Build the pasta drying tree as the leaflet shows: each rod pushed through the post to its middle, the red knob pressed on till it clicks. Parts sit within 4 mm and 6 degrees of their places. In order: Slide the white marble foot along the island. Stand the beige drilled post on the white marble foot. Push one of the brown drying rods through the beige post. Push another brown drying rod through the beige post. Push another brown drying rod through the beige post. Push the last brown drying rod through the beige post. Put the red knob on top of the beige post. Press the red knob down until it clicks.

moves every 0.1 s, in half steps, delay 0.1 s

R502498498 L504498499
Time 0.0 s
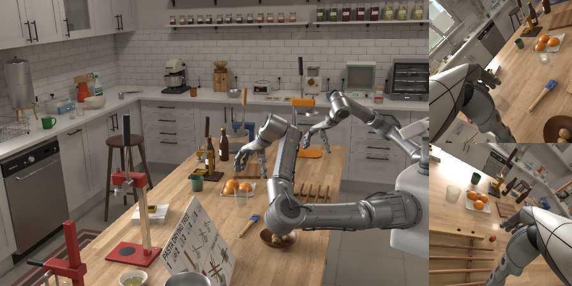C517 R614663736500600500428500569104t509490633i525612635m507613635r489613631e704646755 L532651640500600500572500431104t509510633i525388635m507387635r489387631e549652550

Lt501495501i500497499m500499500
Lt504473505i501484493m500490499r500496499
Lt511435500i503469481m499475495r498487496
Lt517408479i503465474m499463487r495468484
L502498500t517417465i503475479m498462478r494469482
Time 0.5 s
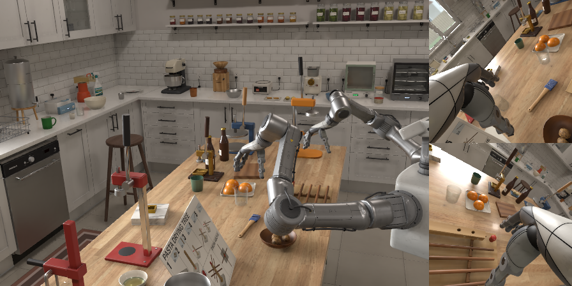C517 R614663736500600500428500569104t509490633i525612635m507613635r489613631e704646755 L532651640500600500572500431082t516465638i527365624m506368633r487377629e549652550

Lt511451470i501488488m499479486r495474480
Li501495494m499488489r497490491
Lt502494494i500499499m500497497r499497497
Lt500498498i499518509m500510507r500506505
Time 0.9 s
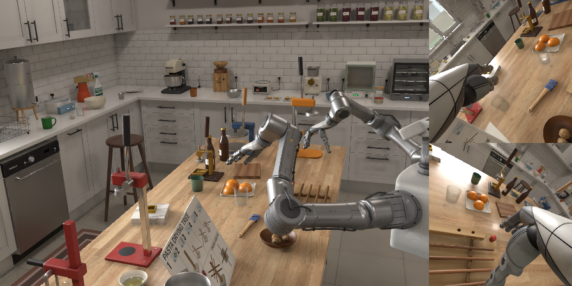C517 R614663736500600500428500569104t509490633i525612635m507613635r489613631e704646755 L532651640500600500572500431039t529399605i528350610m505337613r481346608e549652550

Lt499503502i497544511m500539517r502526514
Lt499506505i497556502m500556509r503548512
Li498541492m500554497r503553502
Lt499504504r502537494
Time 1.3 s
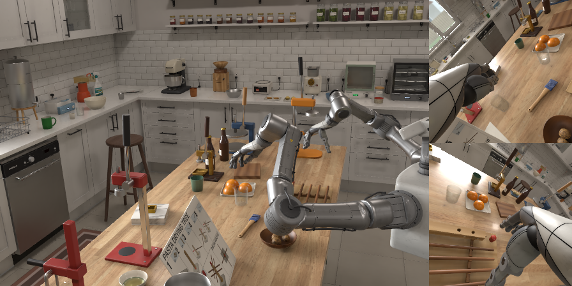C517 R614663736500600500428500569104t509490633i525612635m507613635r489613631e704646755 L532651640500600500572500431000t529401606i525394621m505377629r483376623e549652550

Lt500502502i500516494r501517494
Lt500502502i500515494m500504498r501507496
Li499513497m501504501r501504500
Li499513497m502507504r502506504
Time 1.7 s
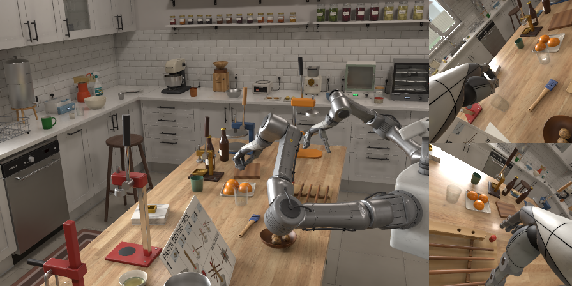C517 R614663736500600500428500569104t509490633i525612635m507613635r489613631e704646755 L532651640500600500572500431000t528404609i526397618m505408621r486413616e549652550

Lm503507504r501506504
Lm502507504r501506503
Lm500507503r500507503
Lm500507503r500507503
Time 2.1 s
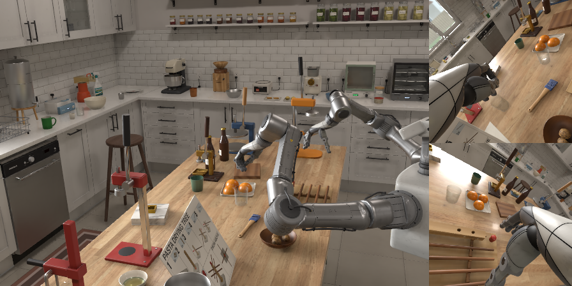C517 R614663736500600500428500569104t509490633i525612635m507613635r489613631e704646755 L532651640500600500572500431000t528404609i526397618m508416625r487420620e549652550

Lm500507503r500507503
Lm500507502r501507502
Lm499508502r501507502
Lm499508502r501507502
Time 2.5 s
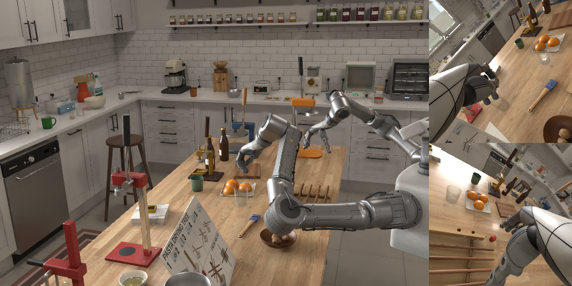C517 R614663736500600500428500569104t509490633i525612635m507613635r489613631e704646755 L532651640500600500572500431000t528404609i526397618m507426629r488430624e549652550

Lm500508502r500507502
Lm500508501r500507501
Lm500508501r500507501
Lm499508501r500507501
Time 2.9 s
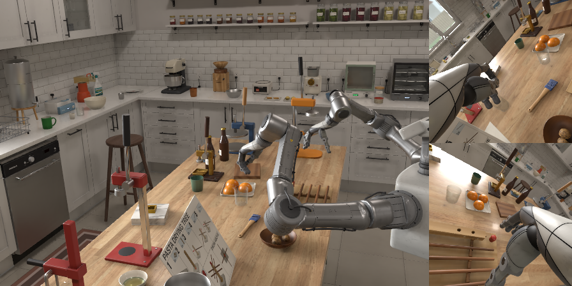C517 R614663736500600500428500569104t509490633i525612635m507613635r489613631e704646755 L532651640500600500572500431000t528404609i526397618m507437632r488439626e549652550

Lr500504501
L504496499m500501502r500501502
L506496499m500499502r500498503
Lr500497503
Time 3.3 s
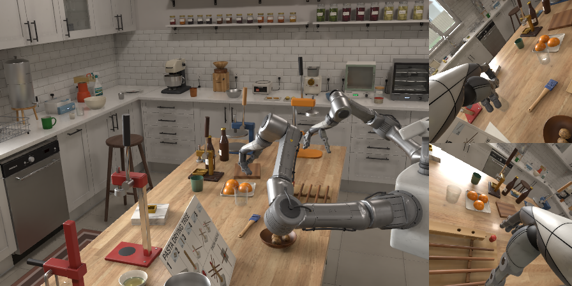C517 R614663736500600500428500569104t509490633i525612635m507613635r489613631e704646755 L532651640500600500572500431000t528404609i526397618m506442633r488444628e549652550

L504496499m500500501
hold
hold
B500500499
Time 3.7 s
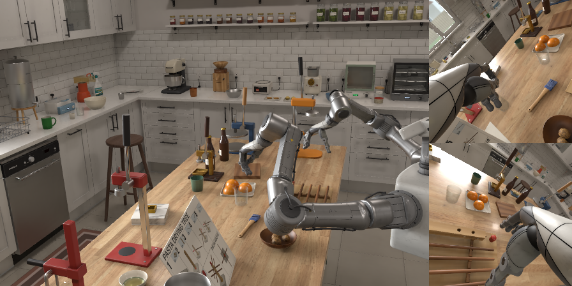C517 R614663736500600500428500569104t509490633i525612635m507613635r489613631e704646755 L532651640500600500572500431000t528404609i526397618m506441635r488441631e549652550

B502500493
B505500482
R504500503 B508499468
B511499456
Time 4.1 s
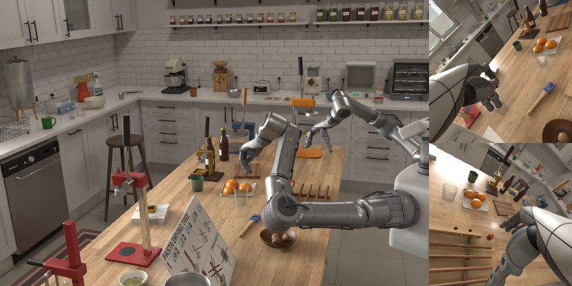C517 R618663739500600500430500572104t509490633i525612635m507613635r489613631e707646756 L532651646500600500570500428000t528404609i526397618m506441635r488441631e547652554

B514499446
B517499437
B519498429
B520498423
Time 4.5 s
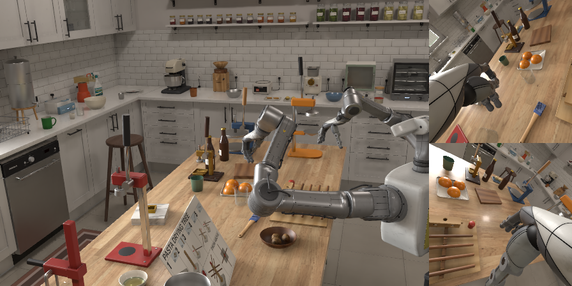C517 R640663758500600500445500584104t509490633i525612635m507613635r489613631e732646756 L539651683500600500555500416000t528404609i526397618m506441635r488441631e535652591

B520497420
B520497419
B520497422
B520498424
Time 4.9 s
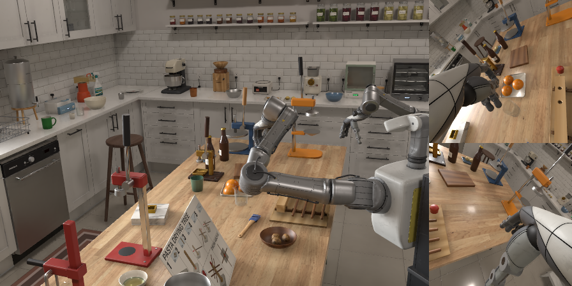C517 R672663774500600500466500594104t509490633i525612635m507613635r489613631e761646751 L556651724500600500534500406000t528404609i526397618m506441635r488441631e531652635

B518498431
B516499439
B513499449
B510499460
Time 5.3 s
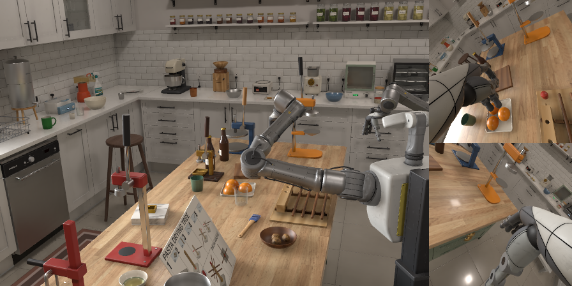C517 R696663780500600500482500598104t509490633i525612635m507613635r489613631e778646744 L574651750500600500518500402000t528404609i526397618m506441635r488441631e534652663

B507499472
B504500485
hold
hold
